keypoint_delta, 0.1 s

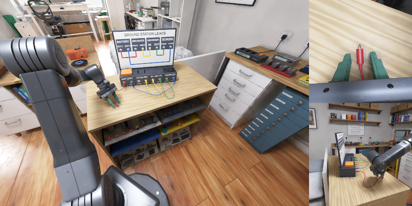R -250 524 516, 43 84 -32, -60 0 -80, 34. Base. Head -60 45. Camera 541, 0 71 71, 100 0 0

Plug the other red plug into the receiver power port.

R500500500479500473520500527 B500500500
